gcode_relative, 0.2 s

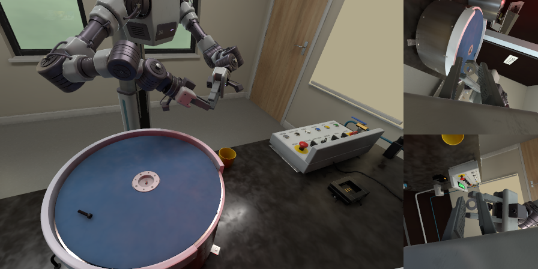R 479 -322 290, 63 57 -53, -67 74 0, 22. L 490 -322 299, 7 -92 -38, 2 -38 93, 32. Camera 661 -908 610, -25 77 -59, 92 37 9

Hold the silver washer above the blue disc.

T1 G91 G1 X0.0 Y0.0 Z0.0 A0.0 B0.0 C0.0 S13.6
T2 G91 G1 X-0.2 Y0.3 Z-0.2 A0.0 B0.0 C0.0 S18.0
